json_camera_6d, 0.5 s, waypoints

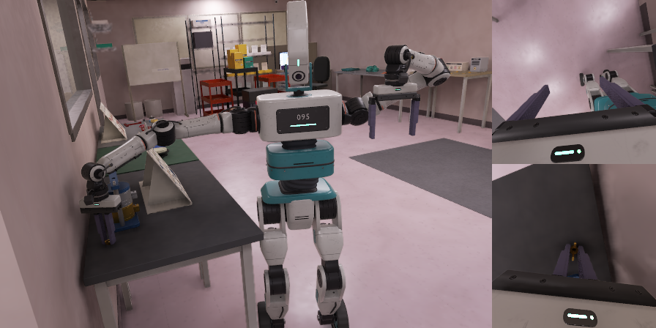R -490 272 1268, 7 94 32, -99 4 11, 19. L 503 -106 1223, 7 95 32, -100 8 -1, 128. Base. Camera 1498, -7 -95 -32
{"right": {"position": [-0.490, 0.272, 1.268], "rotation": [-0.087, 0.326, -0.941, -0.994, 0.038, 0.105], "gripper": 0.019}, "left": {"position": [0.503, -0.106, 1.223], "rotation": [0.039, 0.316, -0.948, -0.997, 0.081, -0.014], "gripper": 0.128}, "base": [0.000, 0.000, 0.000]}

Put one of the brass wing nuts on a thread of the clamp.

{"right": {"position": [-0.474, 0.191, 1.228], "rotation": [0.446, 0.259, -0.857, -0.892, 0.204, -0.403], "gripper": 0.009}, "left": {"position": [0.503, -0.106, 1.223], "rotation": [0.039, 0.316, -0.948, -0.997, 0.081, -0.014], "gripper": 0.128}, "base": [0.000, 0.000, 0.000]}
